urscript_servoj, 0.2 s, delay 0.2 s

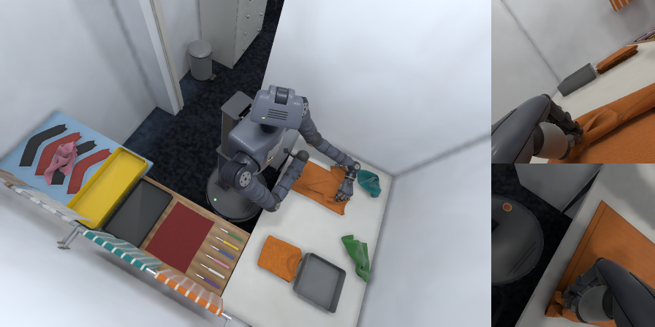R joints 37 -10 -87 91 29 -106 2, 265 111 817, 12 -66 -74, 8 75 -65, 0, tips 15 42 124, 22 52 126, 4 50 127, -12 47 122, -28 49 109. L joints 30 19 -4 51 89 -80 -90, 577 199 810, 9 -52 -85, -32 79 -52, 0, tips 15 -44 123, 23 -52 126, 4 -51 127, -12 -47 122, -28 -49 110. Torso joints 748. Base. Camera 198 -492 2085, -14 36 -92, 79 61 12
servoj([0.6374, -0.1806, -1.5257, 1.5888, 0.4977, -1.8414, 0.0376]) # right
rq_move(255) # right
set_thumb([0.015, 0.042, 0.124]) # right
set_index([0.022, 0.052, 0.126]) # right
set_middle([0.004, 0.050, 0.127]) # right
set_ring([-0.012, 0.047, 0.122]) # right
set_little([-0.028, 0.049, 0.109]) # right
servoj([0.5183, 0.3383, -0.0760, 0.8815, 1.5535, -1.3944, -1.5729]) # left
rq_move(255) # left
set_thumb([0.015, -0.044, 0.123]) # left
set_index([0.023, -0.052, 0.126]) # left
set_middle([0.004, -0.051, 0.127]) # left
set_ring([-0.012, -0.047, 0.122]) # left
set_little([-0.028, -0.049, 0.110]) # left
set_torso([0.748])
set_base([0.000, 0.000, 0.0000])

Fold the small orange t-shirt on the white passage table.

servoj([0.6784, -0.2061, -1.5732, 1.5519, 0.5501, -1.8046, 0.0825]) # right
set_thumb([0.022, 0.086, 0.095]) # right
set_index([0.018, 0.024, 0.111]) # right
set_middle([0.005, 0.034, 0.118]) # right
servoj([0.5189, 0.3381, -0.0760, 0.8796, 1.5534, -1.3941, -1.5744]) # left
rq_move(254) # left
set_thumb([0.022, -0.085, 0.096]) # left
set_index([0.017, -0.022, 0.110]) # left
set_middle([0.005, -0.035, 0.117]) # left
set_base([0.000, 0.000, 0.0005])
